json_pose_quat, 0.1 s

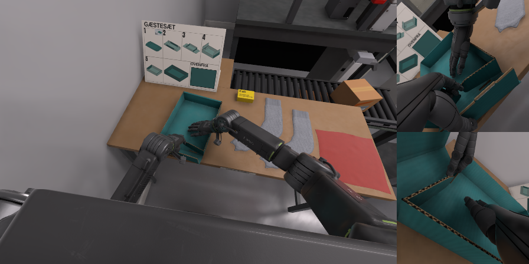R 495 33 799, -2 -7 -100, 35 93 -7, 25, tips 46 87 62, 22 120 81, 2 129 86, -15 122 81, -33 101 75. L 387 130 853, -9 2 -100, -97 22 9, 56, tips 12 -16 105, 18 -85 106, 3 -84 105, -10 -85 102, -23 -85 87. Base. Head 8 59. Camera 120 10 1473, 51 7 -86, 14 -99 0
{"right": {"position": [0.495, 0.033, 0.799], "rotation": [0.002, -0.178, -0.983, 0.035], "gripper": 0.025, "thumb": [0.046, 0.087, 0.062], "index": [0.022, 0.120, 0.081], "middle": [0.002, 0.129, 0.086], "ring": [-0.015, 0.122, 0.081], "little": [-0.033, 0.101, 0.075]}, "left": {"position": [0.387, 0.130, 0.853], "rotation": [0.030, 0.625, -0.779, -0.036], "gripper": 0.056, "thumb": [0.012, -0.016, 0.105], "index": [0.018, -0.085, 0.106], "middle": [0.003, -0.084, 0.105], "ring": [-0.010, -0.085, 0.102], "little": [-0.023, -0.085, 0.087]}, "base": [0.000, 0.000, 0.000], "head": [0.145, 1.027]}

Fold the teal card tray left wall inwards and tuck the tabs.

{"right": {"position": [0.495, 0.033, 0.798], "rotation": [0.003, -0.176, -0.984, 0.040], "gripper": 0.023, "thumb": [0.047, 0.087, 0.063], "middle": [0.004, 0.126, 0.089], "little": [-0.033, 0.101, 0.074]}, "left": {"position": [0.396, 0.129, 0.859], "rotation": [0.037, 0.624, -0.779, -0.047], "gripper": 0.054, "thumb": [0.012, -0.018, 0.105], "little": [-0.023, -0.085, 0.088]}}
